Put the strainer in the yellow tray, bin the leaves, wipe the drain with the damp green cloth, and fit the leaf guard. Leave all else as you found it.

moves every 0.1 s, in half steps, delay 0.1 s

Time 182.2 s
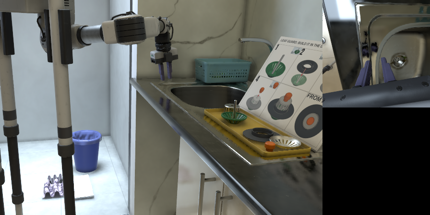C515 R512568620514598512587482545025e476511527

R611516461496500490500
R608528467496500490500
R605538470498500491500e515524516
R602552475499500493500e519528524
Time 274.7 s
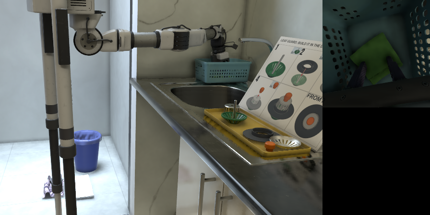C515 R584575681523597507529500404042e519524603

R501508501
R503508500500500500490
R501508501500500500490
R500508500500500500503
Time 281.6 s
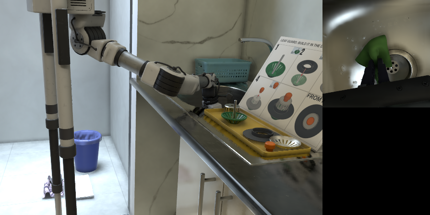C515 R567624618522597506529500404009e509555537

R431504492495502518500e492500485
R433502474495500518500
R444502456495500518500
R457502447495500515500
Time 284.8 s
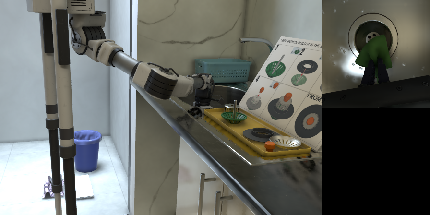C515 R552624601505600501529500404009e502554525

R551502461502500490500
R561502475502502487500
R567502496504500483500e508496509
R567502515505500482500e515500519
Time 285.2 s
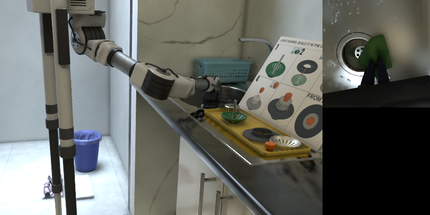C515 R562624594511599503528500404009e499554522

R558502534504500483500e520504528
R546504547505500485500e521510535
R528504561505500487500e522506536
R511502566
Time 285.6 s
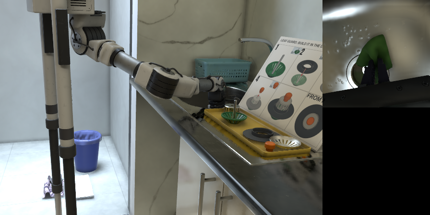C515 R573624601522597506529499404009e503554528

R491504565
R475504558
R455502546498500507500
R445504531497500511500
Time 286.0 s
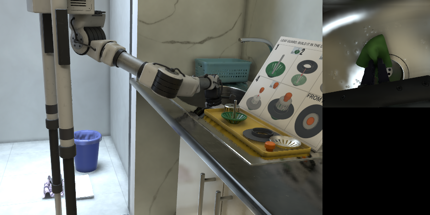C515 R571624614524597507529500404009e507555535

R443504511497502514500e500498500
R446504495497502514500
R456506478497500514500
R466508469497500511500
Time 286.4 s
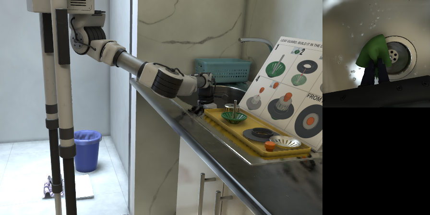C515 R560624615515599504528500404009e507555535

R476510462497500508500
R485512460498500507500
R499516457
R512520460
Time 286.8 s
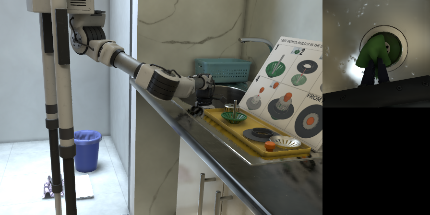C515 R556625608511599504529501404009e504556530

R522520464499502499500
R527514473499500496500e496494490
R535506487500500492500
R538502503502500490500
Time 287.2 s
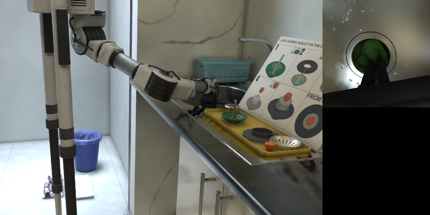C515 R561627602512599503529500404009e502556527

R531502523503500492500
R517500533502500493500
R497502535
R482504527500500500500
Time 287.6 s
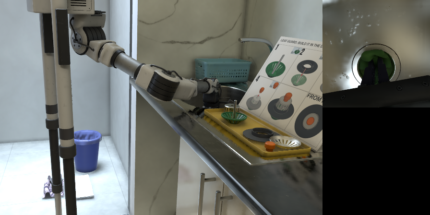C515 R566628606518598505529499404009e504557530

R474508510500500506500
R472510493498500507500
R482508489498500507500
R492504494
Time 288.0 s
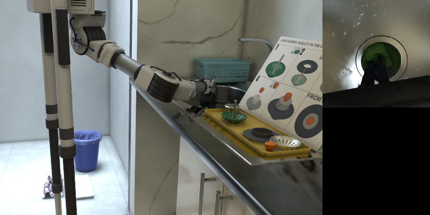C515 R561629608515599504529499404009e503558531

Re503494500
hold
hold
hold
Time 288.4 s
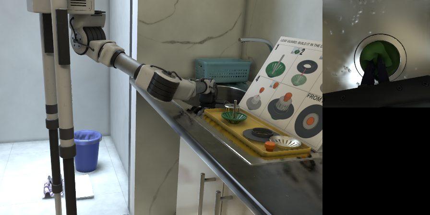C515 R561629607514599504529500404009e504557530

R501480499501502499500
R503456497500502497500
R506436495502500496500
R506430495502500496500e502468485
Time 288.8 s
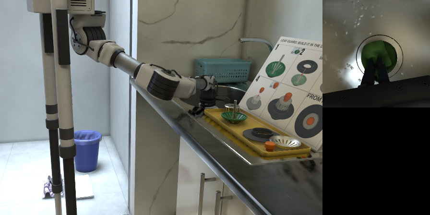C515 R561623607515599504528500404009e503556529

R504420496502500493500e504460483
R501412499502500493500e505456485
R497398503503500494500e504452483
R494388505502500496500
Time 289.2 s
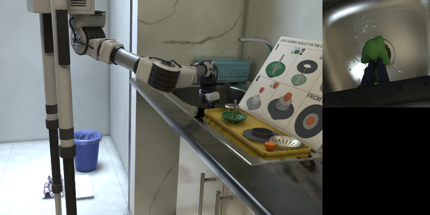C515 R562606606520598506529500404009e504548526

R494384508500500494500
R495386513500502494500e511446501
R495388521502502496500e515440508
R496388531502500496500
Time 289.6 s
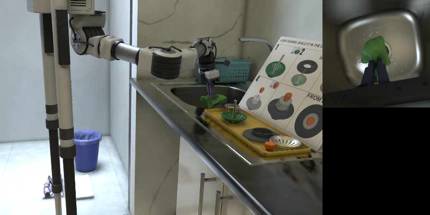C515 R560582608524597507528500404009e505538524

R498392542
R499398552500500497500
R500404562
R502408571e531438564
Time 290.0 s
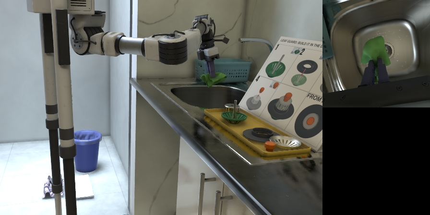C515 R560560618526596507529500404009e511526530

R509416581e530438575
R514426587e530444589
R522444596e528458599
R529456603500500500500
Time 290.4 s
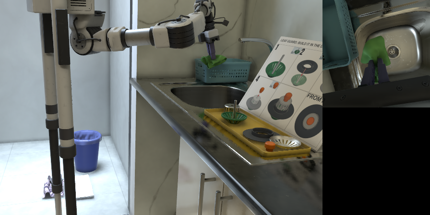C515 R561543635525596507529500404009e517514546

R535472606499500501500
R539486608
R543496610500502500500
R543502607500502500500e494488624
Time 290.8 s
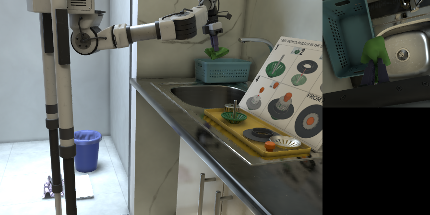C515 R568538657523597507529500404009e521509570

R545524597500500500500e489498616
R544550584
R540584559
R531604534
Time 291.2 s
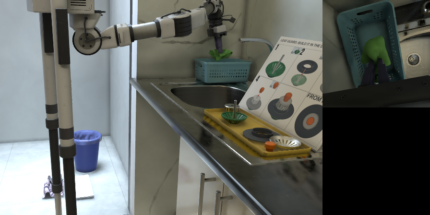C515 R577544676522597506528500404009e519509595

R526608517
R522598512e501544516
R518578508
R511560506
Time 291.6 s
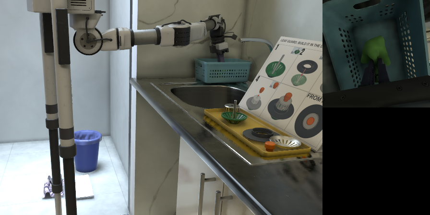C515 R582565680523597506528500404009e519519601

R508546506
R508540506
R507524502
R503510500
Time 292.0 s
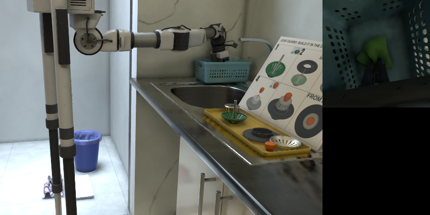C515 R584574681523597506528500404009e519524604

hold
hold
R500502500500500500536
hold
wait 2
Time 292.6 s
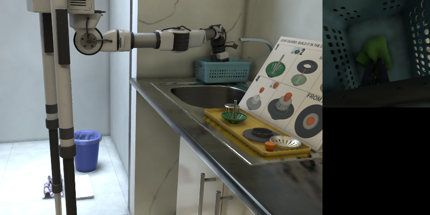C515 R584575681523597507528500404009e519525604

hold
hold
hold
hold
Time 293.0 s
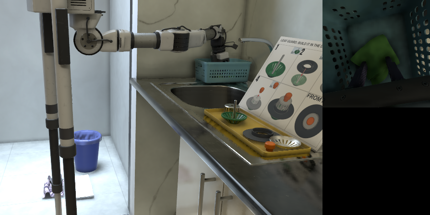C515 R584575681523597507528500404045e519525604

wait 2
R496480498
R493460495
R490446492
R488444490e502468482
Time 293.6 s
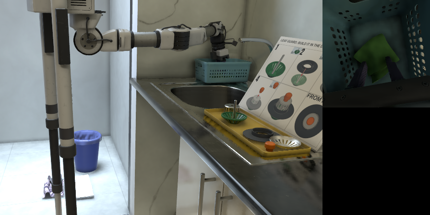C515 R583570681523597507528500404045e519523603

R485430489e502460482
R482414486e499456482
R476404476e503452473
R468408462500502500500e504456451
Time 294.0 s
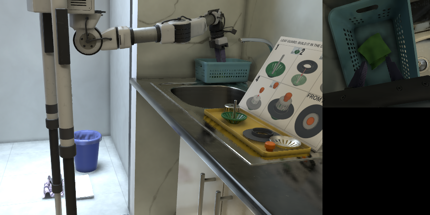C515 R580554678523597507529500404045e519515599

R459436437500506500500
R452468414500510500500
R450492400500512500500
R448500396501512499500e503502381
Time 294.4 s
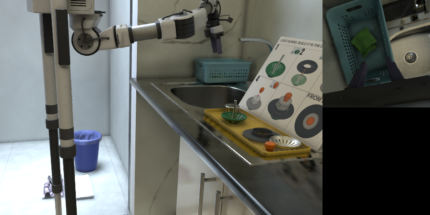C515 R571542664525597506524500403045e521510584

R450502394501512499500
R454502393500512500481
R460504390500510500500
R469506388500510500500e474512394
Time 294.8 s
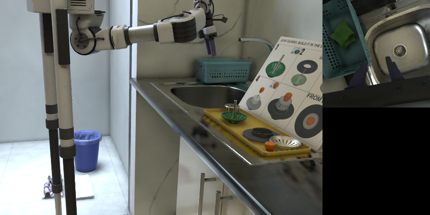C515 R561542643527596504516500401045e520511560

R476506384500510500500e463490393
R481506384500510500500e451476393
R489506383500508500500e449488403
R496508385499508501500e449508408
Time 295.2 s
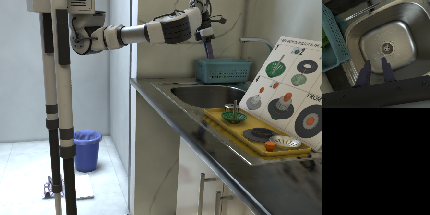C515 R556543619528596503509500400026e513510537

R501508385499508501500e447516415
R504508386500508500500e443516419
R505508384500506500500e441518426
R507508386499506499500e437522428
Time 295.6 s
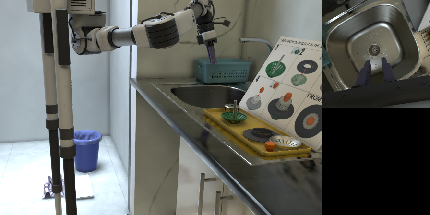C515 R556545595529596501504500400026e501512519

R507510386499508499500e436520436
R504510386499508499500e435522440
R504508386500506500500e436522447
R505506387500506500500e434518452
